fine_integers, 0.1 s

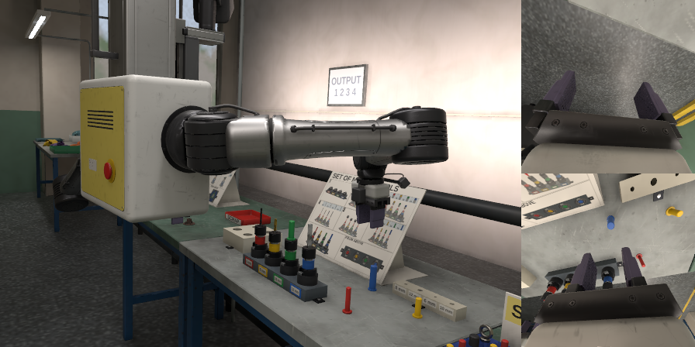R 552 -203 192, 8 -2 -100, -21 -98 0, 42. L 257 368 118, 0 0 -100, 0 -100 0, 94. Base. Camera -395 -918 458, 62 78 -13, 78 -62 4
55192,-20331,19211,31135,-3232,1343,4207,25684,36849,11828,31412,4,7,9400,0,0,0

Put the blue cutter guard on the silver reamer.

56214,-21297,15614,31158,-3787,656,4207,25658,36863,11799,31415,3,-6,9400,5,8,0
